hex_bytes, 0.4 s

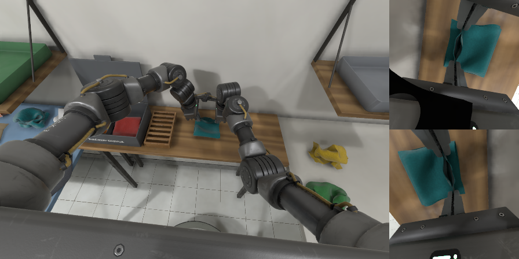R 110 640 512, -8 99 15, 10 -14 99, 3. L 18 638 521, 31 94 10, -10 14 -98, 3. Base. Head 6 54. Camera 680, 0 81 58, 100 0 0

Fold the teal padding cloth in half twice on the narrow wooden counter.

7F083D88682E7F5800FFC7E27BB8777D98057E7FC0800800800800800
